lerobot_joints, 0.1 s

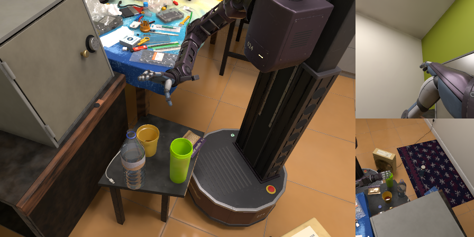R joints 13 43 -52 116 81 29 -12, 453 -26 415, 57 79 -21, 56 -18 81, 81, tips 13 -31 89, 18 110 90, 3 110 91, -11 111 88, -25 104 72. Torso joints 572. Camera 698 609 1041, -31 -60 -73, -92 39 6
{"j1.pos": 13.5, "j2.pos": 43.1, "j3.pos": -52.3, "j4.pos": 115.7, "j5.pos": 80.5, "j6.pos": 29.4, "j7.pos": -12.4, "grip.pos": 100, "thumb_x.pos": 13.0, "thumb_y.pos": -31.1, "thumb_z.pos": 89.0, "index_x.pos": 17.7, "index_y.pos": 110.0, "index_z.pos": 89.9, "middle_x.pos": 3.3, "middle_y.pos": 110.5, "middle_z.pos": 90.8, "ring_x.pos": -10.7, "ring_y.pos": 111.3, "ring_z.pos": 88.0, "little_x.pos": -25.5, "little_y.pos": 103.7, "little_z.pos": 71.7, "t1.pos": 571.7}

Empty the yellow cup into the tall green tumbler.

{"j1.pos": 9.5, "j2.pos": 41.2, "j3.pos": -51.4, "j4.pos": 113.2, "j5.pos": 87.1, "j6.pos": 31.8, "j7.pos": -2.0, "grip.pos": 100, "thumb_x.pos": 12.9, "thumb_y.pos": -31.2, "thumb_z.pos": 88.9, "index_x.pos": 17.6, "index_y.pos": 109.4, "index_z.pos": 90.5, "middle_x.pos": 3.2, "middle_y.pos": 110.5, "middle_z.pos": 90.8, "ring_x.pos": -10.6, "ring_y.pos": 111.3, "ring_z.pos": 87.9, "little_x.pos": -25.6, "little_y.pos": 104.9, "little_z.pos": 70.5, "t1.pos": 571.7}
